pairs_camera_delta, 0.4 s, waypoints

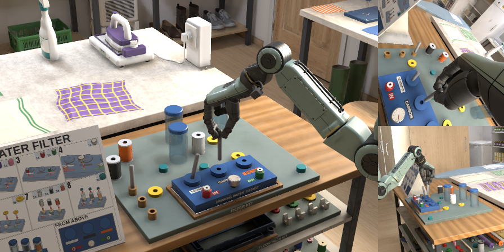R 86 16 1472, -1 87 49, -92 -20 33, 1, tips 19 46 148, 31 67 150, 8 65 149, -13 51 68. Base. Camera 927, 0 -87 -49

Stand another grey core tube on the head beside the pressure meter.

position x=+0 y=+4 z=+2 rotation rx=+0.2 ry=-0.1 rz=+0.2 grip=-1 thumb thumb_x=+1 thumb_y=+8 thumb_z=-2 index index_x=-1 index_y=-5 index_z=-2 middle middle_x=+0 middle_y=-3 middle_z=-1 ring ring_x=+0 ring_y=+0 ring_z=+0
